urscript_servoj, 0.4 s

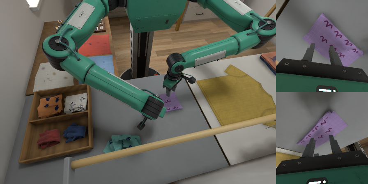R joints 86 32 -104 85 -67 74 -95, 578 -120 100, -33 26 -91, -62 -78 0, 41. L joints 85 18 -105 108 -108 81 -54, 497 11 93, 15 9 -98, 52 -85 0, 41. Torso joints 651. Base. Camera 826 -283 719, -50 15 -85, 24 97 3
servoj([1.4969, 0.5622, -1.8226, 1.4893, -1.1653, 1.2857, -1.6607]) # right
rq_move(160) # right
servoj([1.4914, 0.3061, -1.8368, 1.8848, -1.8902, 1.4162, -0.9476]) # left
rq_move(159) # left
set_torso([0.651])
set_base([0.000, 0.000, 0.0000])

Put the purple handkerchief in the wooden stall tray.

servoj([1.4919, 0.4788, -1.8181, 1.4506, -1.1824, 1.3745, -1.8290]) # right
rq_move(153) # right
servoj([1.5079, 0.2239, -1.9072, 1.9490, -2.0357, 1.4298, -0.9788]) # left
